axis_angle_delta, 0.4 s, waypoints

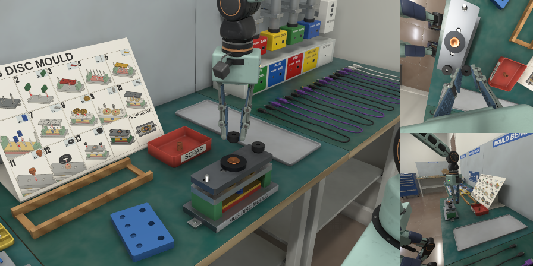R 440 -53 137, 0 -1 -100, 88 47 0, 27. Base. Camera -21 633 561, 56 -69 -46, -77 -63 0

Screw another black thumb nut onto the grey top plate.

position: -2.8 11.0 1.2; rotation: 0.01 0.01 1.00 45.4; gripper: 1.8
base: 0.0 0.0 0.0
